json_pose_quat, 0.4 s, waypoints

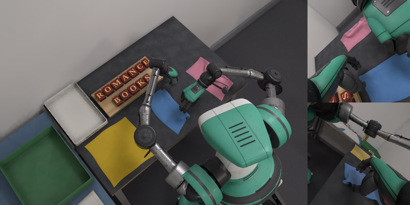R 431 -36 77, 0 31 -95, 1 95 31, 45, tips 15 17 124, 23 77 126, 6 77 125, -10 40 66, -21 39 59. L 591 -36 76, 0 31 -95, 1 95 31, 45, tips 15 -17 124, 23 -77 125, 7 -77 125, -10 -40 66, -22 -39 60. Base. Camera -13 478 1520, 36 -25 -90, -63 -77 -4
{"right": {"position": [0.431, -0.036, 0.077], "rotation": [0.002, -0.003, -0.987, -0.158], "gripper": 0.045, "thumb": [0.015, 0.017, 0.124], "index": [0.023, 0.077, 0.126], "middle": [0.006, 0.077, 0.125], "ring": [-0.010, 0.040, 0.066], "little": [-0.021, 0.039, 0.059]}, "left": {"position": [0.591, -0.036, 0.076], "rotation": [0.003, -0.007, -0.987, -0.159], "gripper": 0.045, "thumb": [0.015, -0.017, 0.124], "index": [0.023, -0.077, 0.125], "middle": [0.007, -0.077, 0.125], "ring": [-0.010, -0.040, 0.066], "little": [-0.022, -0.039, 0.060]}, "base": [0.000, 0.000, 0.000]}

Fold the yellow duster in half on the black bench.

{"right": {"position": [0.432, -0.037, 0.085], "rotation": [0.002, -0.004, -0.991, -0.131], "index": [0.024, 0.076, 0.126], "middle": [0.006, 0.076, 0.125], "ring": [-0.010, 0.040, 0.065]}, "left": {"position": [0.592, -0.037, 0.085], "rotation": [0.002, -0.006, -0.991, -0.132], "thumb": [0.015, -0.016, 0.124], "middle": [0.006, -0.077, 0.125], "little": [-0.021, -0.039, 0.060]}}
